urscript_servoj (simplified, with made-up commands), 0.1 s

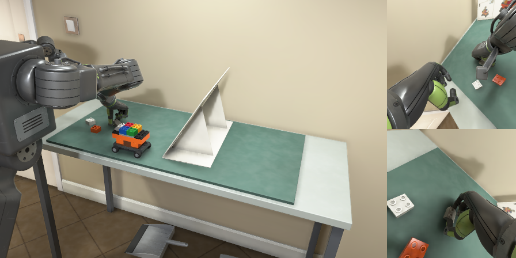R joints 80 3 -117 61 52 -49 85, 608 8 18, -1 0 -100, 100 -1 -1, 15, tips 17 25 106, 17 68 107, 6 43 70, -10 40 62, -21 40 56. L joints 68 43 -68 96 58 -65 28, 571 166 175, 0 0 -100, -92 38 0, 11, tips 17 -29 106, 18 -66 108, 7 -43 74, -9 -40 66, -21 -39 60. Torso joints 459. Base. Camera -550 -770 693, 84 29 -45, 35 -94 4
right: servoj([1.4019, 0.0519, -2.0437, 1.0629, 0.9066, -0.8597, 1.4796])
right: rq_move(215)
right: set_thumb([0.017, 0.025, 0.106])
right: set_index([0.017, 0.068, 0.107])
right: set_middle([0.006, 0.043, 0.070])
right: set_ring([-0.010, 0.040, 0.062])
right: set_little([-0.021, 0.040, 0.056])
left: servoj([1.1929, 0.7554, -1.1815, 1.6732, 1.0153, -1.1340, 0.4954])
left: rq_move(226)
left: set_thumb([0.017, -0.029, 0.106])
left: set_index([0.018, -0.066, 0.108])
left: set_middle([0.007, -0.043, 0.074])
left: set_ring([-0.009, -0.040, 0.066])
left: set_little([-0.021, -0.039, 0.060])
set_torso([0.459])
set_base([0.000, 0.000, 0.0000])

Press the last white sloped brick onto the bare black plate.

right: rq_move(254)
right: set_thumb([0.017, 0.032, 0.104])
right: set_index([0.018, 0.060, 0.105])
right: set_middle([0.006, 0.043, 0.067])
right: set_ring([-0.010, 0.040, 0.059])
right: set_little([-0.020, 0.040, 0.054])
left: rq_move(225)
left: set_thumb([0.017, -0.028, 0.106])
left: set_index([0.017, -0.066, 0.107])
left: set_middle([0.007, -0.043, 0.075])
left: set_ring([-0.009, -0.040, 0.067])
set_base([0.000, 0.000, -0.0001])
